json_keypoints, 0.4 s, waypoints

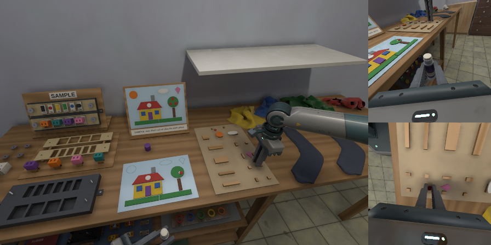R 498 -424 825, 0 0 -100, 100 -10 0, 15. L 321 1 775, 42 -80 -42, -88 -47 0, 27. Base. Head -12 39. Camera 138 -19 1405, 76 -16 -63, -21 -98 0
{"right": {"points": [498.6, -424.3, 944.9, 481.0, -422.4, 824.9, 515.3, -425.8, 824.8]}, "left": {"points": [269.8, 96.7, 825.9, 300.0, -10.3, 775.1, 341.2, 11.5, 775.1]}, "base": [0.0, 0.0, 0.000], "head": [-0.208, 0.680]}

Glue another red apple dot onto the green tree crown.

{"right": {"points": [438.6, -285.8, 967.5, 425.0, -283.3, 847.5, 453.2, -288.1, 847.6]}, "left": {"points": [269.5, 96.7, 826.1, 311.3, -4.2, 775.3, 329.3, 5.3, 775.3]}}
